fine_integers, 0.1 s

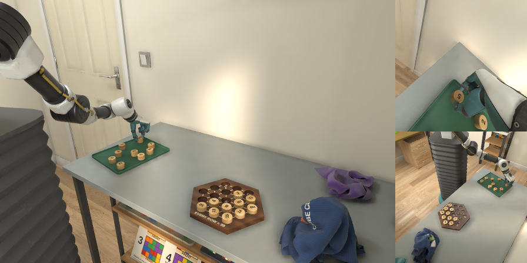R 630 -196 810, 0 0 -100, 94 -34 0, 16, tips 15 24 124, 15 65 126, 7 44 68, -10 40 61, -20 39 55. Base. Camera -492 -715 1359, 90 18 -40, 19 -98 -1
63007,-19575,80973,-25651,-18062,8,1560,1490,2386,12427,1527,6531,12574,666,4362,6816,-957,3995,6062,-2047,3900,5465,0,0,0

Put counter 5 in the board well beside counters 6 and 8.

62923,-19717,82374,-25650,-18067,3,118,1592,3672,12127,1688,5180,12174,664,4362,6598,-962,4001,5819,-2054,3901,5308,7,0,2
